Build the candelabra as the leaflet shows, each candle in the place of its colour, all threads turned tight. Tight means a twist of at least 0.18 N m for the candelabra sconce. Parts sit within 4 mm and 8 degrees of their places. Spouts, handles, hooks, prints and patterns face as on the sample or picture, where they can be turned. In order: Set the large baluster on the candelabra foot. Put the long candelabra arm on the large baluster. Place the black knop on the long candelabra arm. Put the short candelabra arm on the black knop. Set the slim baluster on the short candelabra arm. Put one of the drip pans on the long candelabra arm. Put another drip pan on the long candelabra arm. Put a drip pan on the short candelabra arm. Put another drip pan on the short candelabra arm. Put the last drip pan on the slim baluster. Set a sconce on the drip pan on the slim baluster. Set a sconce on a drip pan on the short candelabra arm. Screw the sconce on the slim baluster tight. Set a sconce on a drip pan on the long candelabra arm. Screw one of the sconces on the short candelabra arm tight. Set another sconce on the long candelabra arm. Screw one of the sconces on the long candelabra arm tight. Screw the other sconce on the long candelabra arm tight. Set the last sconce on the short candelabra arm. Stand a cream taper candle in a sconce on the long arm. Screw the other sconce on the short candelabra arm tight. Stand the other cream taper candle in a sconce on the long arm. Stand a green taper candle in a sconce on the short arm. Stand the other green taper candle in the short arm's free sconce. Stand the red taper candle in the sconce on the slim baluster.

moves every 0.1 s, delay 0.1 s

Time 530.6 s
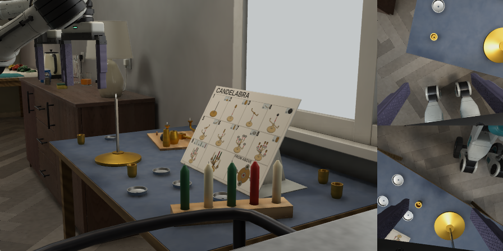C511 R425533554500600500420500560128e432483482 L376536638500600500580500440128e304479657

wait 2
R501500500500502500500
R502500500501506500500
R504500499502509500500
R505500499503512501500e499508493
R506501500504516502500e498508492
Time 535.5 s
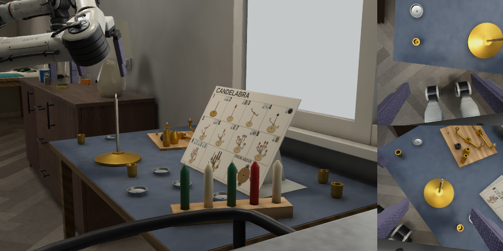C511 R433527577512592537595500469128e438502486 L391536626500600500569500427128e326479656

B500500438
R501500499 B500500434
B500500430
B500500426
B500500423
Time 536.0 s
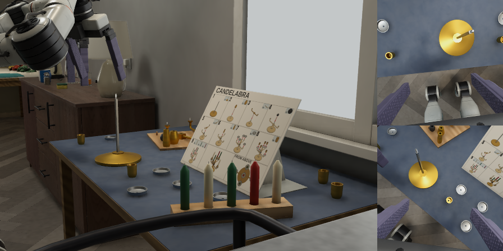C511 R438527546521592533584500446128e418502456 L409536604500600500548500412128e354479650

B500500421
B500500420
B500500419
B500500418
L500500499 B500500418
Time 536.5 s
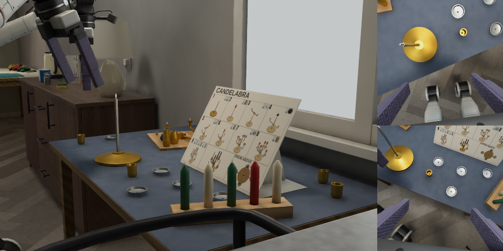C511 R432527509530592525563500423128e385502429 L422536572500600500519500402128e384479632

B500500419
L500500500 B500500420
B500500422
B500500425
B500500429
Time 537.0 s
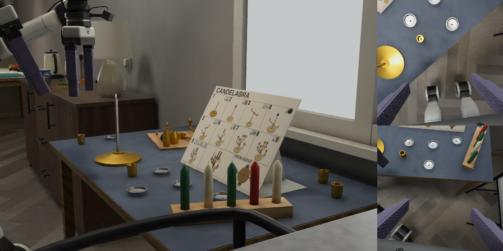C511 R415527475536592514537500407128e346502413 L425536538500600500488500401128e407479607

B500500432
B500500436
B500500441
B500500446
R500500501 B500500452
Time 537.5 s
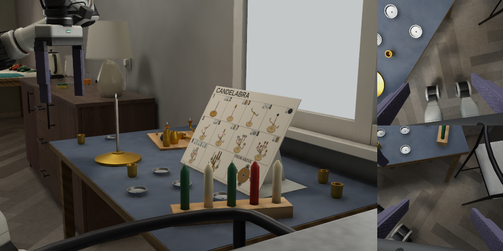C511 R394527452539592505513500401128e313502409 L419536511500600500464500407128e419479583

L500500501 B500500458
B500500464
B500500471
R501500500 B500500478
B500500485
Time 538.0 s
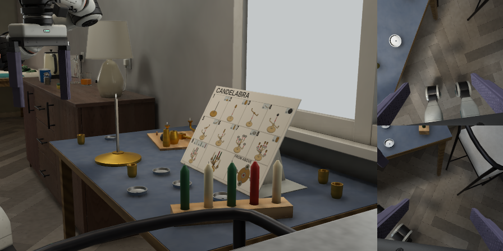C511 R379527442539592500498500400128e296502411 L413536497500600500451500413128e423479570

R501500501 L501500501 B500500492
B502500497
B511500500
B523500501
B536500500
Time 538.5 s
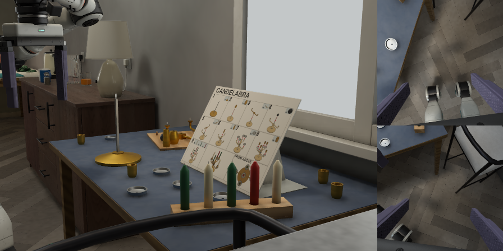C511 R380527440539592498496500400128e298502408 L414536494500600500449500414128e428479566

B546500500
B554500500
B559500500
B562500500
B561500501
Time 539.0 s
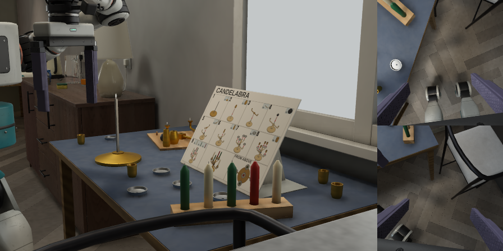C511 R405527425539592499496500400128e324502393 L439536479500600500449500414128e454479551

B558500501
B552500500
B543500500
B533500500
B521500500
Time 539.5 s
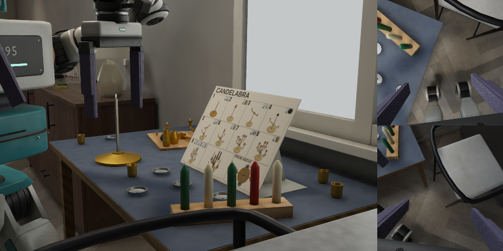C511 R430528410539592499496500400128e348502379 L464537464500600500449500414128e477479537

B509500500
B502500504
B501500511
B503500520
B505500529
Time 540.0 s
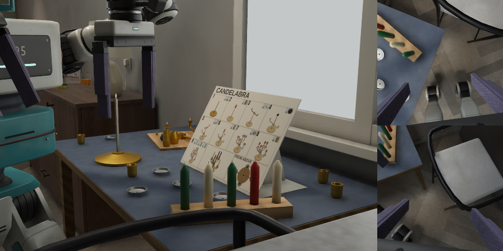C511 R435527409539592500499500400128e354502377 L469536464500600500451500413128e478479539

R501500500 B507500537
B509500544
L501500501 B510501550
B511501557
R500500501 B512501563
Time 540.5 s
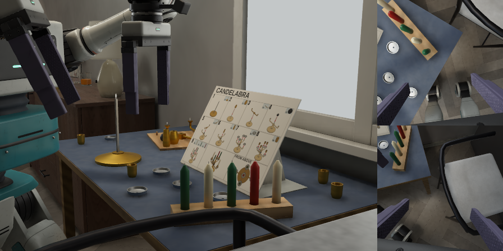C511 R456527420538592506515500401128e384502375 L480536479500600500466500406128e476479556

B512501568
B513501572
R500500501 B514501575
B514501578
R501500500 B514501580
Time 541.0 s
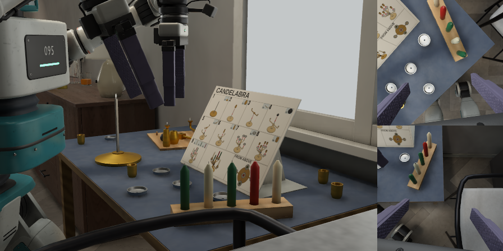C511 R485527444535592516542500409128e429502381 L492536508500600500493500400128e467479582

B515501580
B515501580
R500500500 B514501579
B514501577
B513501573
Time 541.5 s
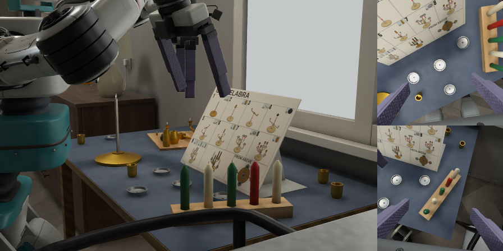C511 R508527480528592526567500426128e474502403 L495536543500600500524500403128e449479605

B513501569
B512501565
B511500560
B509500554
B508500547
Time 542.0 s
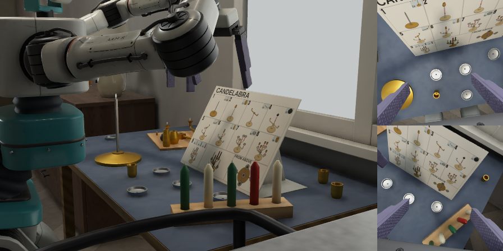C511 R519527513521592532584500446128e504502429 L490536571500600500548500412128e430479619

B507500539
R500500499 B506500531
L500500499 B505500523
B503500515
R500500499 L501500499 B501500507
